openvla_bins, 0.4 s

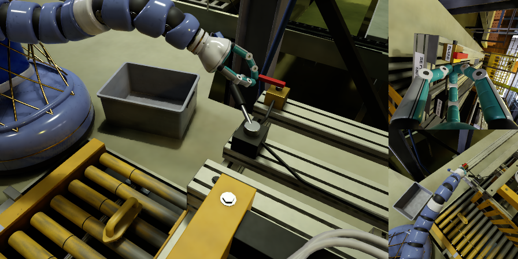R 144 -130 729, 83 50 26, 37 -13 -92, 4, tips 0 -10 146, 9 5 147, -8 5 147. Camera 935, 2 -72 -69

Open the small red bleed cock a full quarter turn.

148 130 132 128 128 128 6 128 128 128 128 128 128 128 128 128
